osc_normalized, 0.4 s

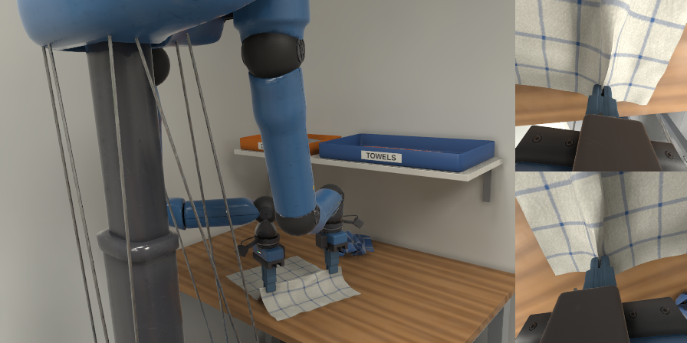R 474 -52 50, 1 1 -100, 32 95 1, 2. L 273 15 50, 0 0 -100, -32 -95 -1, 2. Camera -565 -805 623, 69 69 -20, 70 -71 -5

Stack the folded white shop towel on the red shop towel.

[0.049, -0.093, 0.421, 0.128, -0.067, -0.311, 0.95, 0.150, 0.150, 0.418, 0.120, -0.059, -0.311, 1.00]
